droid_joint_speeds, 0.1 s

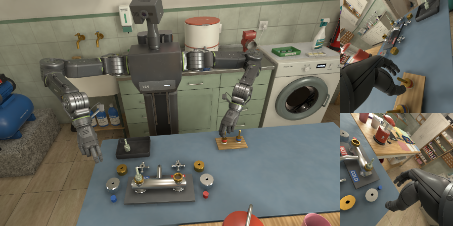R joints 114 52 -115 98 89 -48 24, 585 -213 188, 0 0 -100, 91 41 0, 50, tips 13 8 104, 20 71 106, 6 70 105, -8 34 55, -18 33 50. L joints 113 99 -124 130 86 -47 -11, 381 315 78, 0 0 -100, -76 65 0, 36, tips 13 -15 105, 20 -64 106, 5 -63 105, -8 -34 56, -18 -33 50. Torso joints 679. Base. Camera 1136 67 735, -82 -1 -57, 3 100 -6

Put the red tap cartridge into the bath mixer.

[0.00, 0.00, 0.00, 0.01, -0.01, 0.01, 0.01, 0.39, 0.000, 0.000, 0.000, 0.000, 0.000, 0.000, 0.000, 0.000, 0.000, 0.000, 0.000, 0.000, 0.000, 0.000, 0.000, -0.49, -0.15, 0.08, -0.10, -0.18, 0.41, 0.04, 0.65, 0.000, -0.010, 0.000, 0.000, 0.014, 0.000, 0.000, 0.014, 0.000, 0.000, 0.000, 0.000, 0.000, 0.000, 0.000, 0.004, 0.000, 0.000, 0.00]
